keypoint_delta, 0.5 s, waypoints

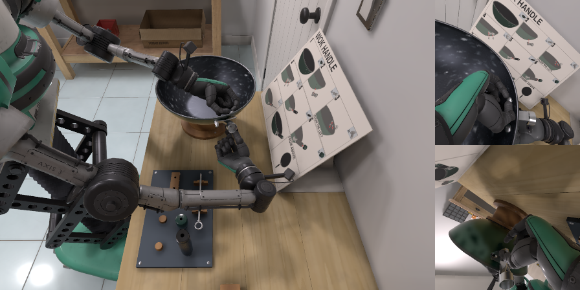R 30 541 493, -28 -53 80, -28 84 46, 8, tips 15 30 124, 16 63 125, 6 44 75, -10 40 66, -21 39 59. L 36 505 511, 49 43 -76, -73 -27 -63, 2, tips 17 -34 106, 18 -57 109, 7 -44 64, -10 -42 57, -22 -41 53. Base. Camera 646, -1 78 62, 100 1 0

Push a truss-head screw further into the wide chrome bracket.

R498498502501497498499505502t500500500i500500500m500500500r500500500l500500500 L500500500503501503496499497t501497498i501505497m500500500r500501500l500500500 B500500500
